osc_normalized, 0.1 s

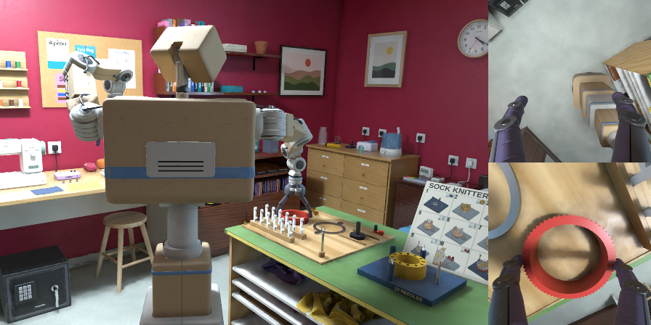R 456 -483 814, 0 0 -100, 12 99 0, 126, tips 0 -77 145, 0 74 146. L 454 280 1136, 0 0 -100, 0 -100 0, 126, tips 0 75 146, 0 -74 147. Base. Camera -1238 -37 1380, 97 -12 -19, -12 -99 2

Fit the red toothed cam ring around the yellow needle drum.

[0.000, 0.000, 0.000, 0.000, 0.000, 0.000, -0.21, 0.000, 0.157, 0.039, 0.000, -0.246, 0.034, 0.000, 0.000, 0.000, 0.000, 0.000, 0.000, -1.00, 0.000, 0.000, 0.000, 0.000, 0.000, 0.000, 0.000, 0.000, 0.000]
